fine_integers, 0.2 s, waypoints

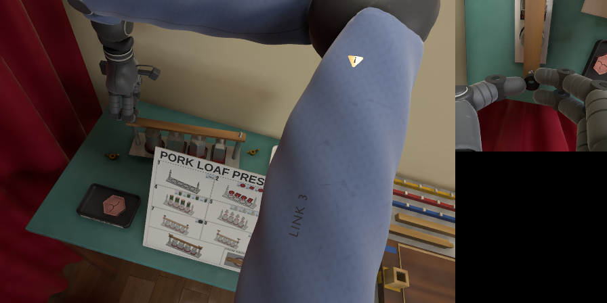R 762 72 998, -1 1 -100, -100 -6 1, 9, tips 0 -18 158, 15 13 160, -15 14 160. Base. Camera 284 -190 1608, 56 -2 -83, 16 -98 13
76164,7189,99843,-22905,21488,139,939,0,-1837,15835,1517,1325,15999,-1517,1379,15994,0,0,0

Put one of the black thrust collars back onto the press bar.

76194,7348,98964,-22912,21491,76,0,0,-1392,15618,1517,986,15808,-1517,1125,15848,-2,-7,-1
